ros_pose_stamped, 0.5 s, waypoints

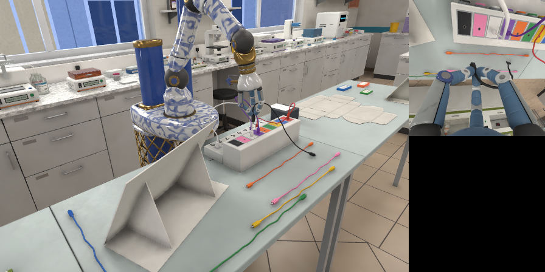R 479 44 251, 11 14 -98, 39 91 18, 3, tips 0 -13 146, 7 2 146, -7 3 146. Base. Camera 1066 -696 593, -69 58 -42, 66 75 -4
pose: {position: {x: 0.4786, y: 0.0444, z: 0.2512}, orientation: {x: 0.202, y: 0.975, z: 0.083, w: 0.041}}
gripper: {position: 0.0028}
thumb: {thumb_x: 0.0000, thumb_y: -0.0130, thumb_z: 0.1464}
index: {index_x: 0.0072, index_y: 0.0025, index_z: 0.1465}
middle: {middle_x: -0.0070, middle_y: 0.0029, middle_z: 0.1465}
base: {forward: 0.0000, left: 0.0000, turn_left: 0.000}

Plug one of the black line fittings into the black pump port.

pose: {position: {x: 0.4197, y: 0.0193, z: 0.1913}, orientation: {x: 0.284, y: 0.955, z: 0.080, w: 0.027}}
gripper: {position: 0.0000}
thumb: {thumb_x: 0.0000, thumb_y: -0.0079, thumb_z: 0.1439}
index: {index_x: 0.0045, index_y: -0.0015, index_z: 0.1445}
middle: {middle_x: -0.0035, middle_y: -0.0004, middle_z: 0.1444}
base: {forward: 0.0001, left: -0.0001, turn_left: 0.000}
